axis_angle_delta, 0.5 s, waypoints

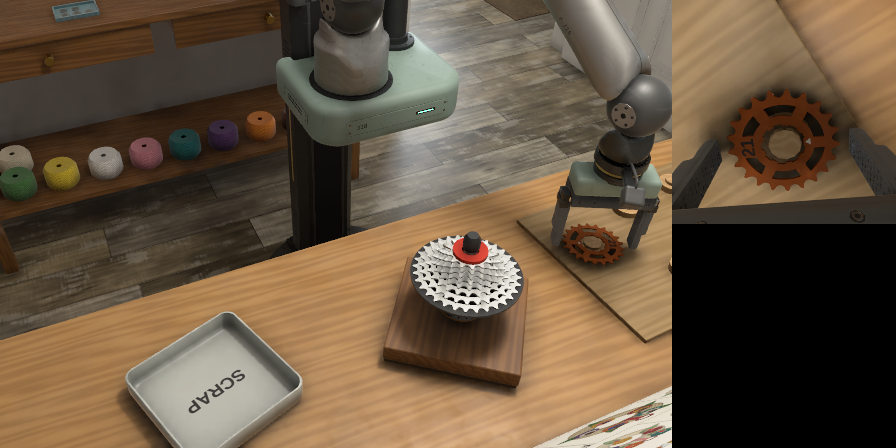R 603 134 32, 0 0 -100, -47 -88 0, 101. Base. Camera 1123 -512 711, -68 30 -66, 41 91 0

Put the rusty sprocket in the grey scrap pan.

position: 0.0 0.0 -0.3; gripper: 6.1
